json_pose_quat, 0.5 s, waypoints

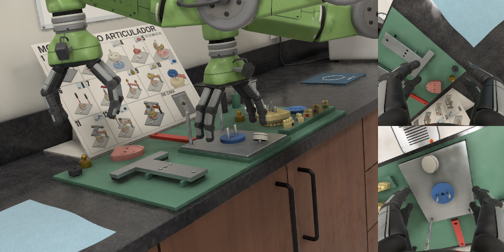R 458 144 52, -2 0 -100, 25 97 -1, 122, tips 19 -68 147, 18 70 147, -18 70 147, -18 -70 147. L 569 422 146, 0 -1 -100, 76 65 -1, 83, tips 18 50 146, 18 -50 146, -18 -50 146, -18 50 146. Base. Camera -199 929 327, 68 -68 -25, -72 -68 -13
{"right": {"position": [0.458, 0.144, 0.052], "rotation": [0.008, -0.128, -0.992, 0.002], "gripper": 0.122, "thumb": [0.019, -0.068, 0.147], "index": [0.018, 0.070, 0.147], "middle": [-0.018, 0.070, 0.147], "ring": [-0.018, -0.070, 0.147]}, "left": {"position": [0.569, 0.422, 0.146], "rotation": [0.000, 0.418, 0.908, -0.003], "gripper": 0.083, "thumb": [0.018, 0.050, 0.146], "index": [0.018, -0.050, 0.146], "middle": [-0.018, -0.050, 0.146], "ring": [-0.018, 0.050, 0.146]}, "base": [0.000, 0.000, 0.000]}

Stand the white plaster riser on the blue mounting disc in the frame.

{"right": {"position": [0.492, 0.077, 0.119], "rotation": [0.007, -0.158, -0.987, 0.000], "gripper": 0.089, "thumb": [0.019, -0.054, 0.147], "index": [0.018, 0.049, 0.147], "middle": [-0.018, 0.048, 0.147], "ring": [-0.018, -0.048, 0.147]}, "left": {"gripper": 0.084, "thumb": [0.018, 0.049, 0.146], "ring": [-0.018, 0.049, 0.146]}}
